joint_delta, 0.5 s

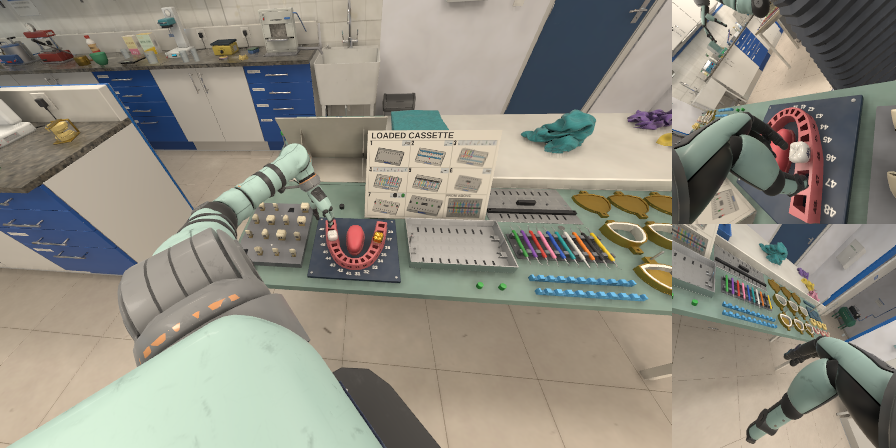R joints 36 -13 19 131 59 -164 56, 439 -224 1041, 0 0 -100, 100 0 0, 81, tips 13 -10 103, 18 89 104, 3 90 105. L joints 6 61 8 73 133 -115 -57, 347 514 880, 0 1 -100, -18 98 1, 25, tips 12 -13 105, 13 -65 105, 5 -36 62. Torso joints 300. Base. Head 52 45. Camera 79 66 1429, 39 55 -74, 78 -62 -5

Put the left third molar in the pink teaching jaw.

R500500500500500500500500 L418488577545423646585499t500500500i500499500m500500500 B500500500 E500500
